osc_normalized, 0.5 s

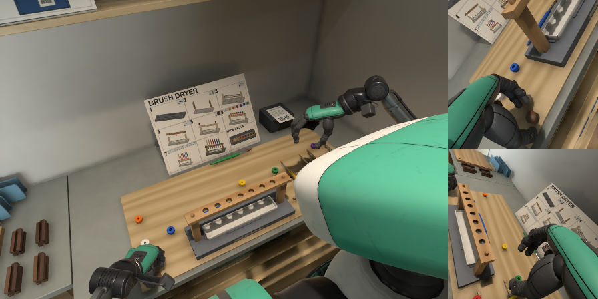R 438 -218 249, 0 24 -97, 71 68 17, 47, tips 15 16 124, 24 78 125, 6 78 125, -10 41 66, -21 39 59. L 381 305 42, 0 0 -100, -86 52 0, 40, tips 15 -19 124, 24 -74 125, 6 -74 125, -10 -41 66, -22 -39 60. Base. Camera -1 247 763, 68 -30 -66, -44 -89 -5

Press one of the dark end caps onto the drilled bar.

[0.000, 0.000, 0.000, 0.000, 0.000, 0.000, 0.03, 0.000, 0.000, 0.000, 0.000, 0.000, 0.000, 0.000, 0.000, 0.000, 0.000, 0.000, 0.000, 0.000, 0.000, 0.000, 0.002, 0.000, -0.075, 0.000, 0.000, 0.000, 0.36, 0.001, -0.028, 0.000, 0.000, 0.021, 0.000, 0.000, 0.017, 0.000, 0.000, 0.000, 0.000, 0.005, 0.000, 0.000, 0.000, 0.000, 0.000]
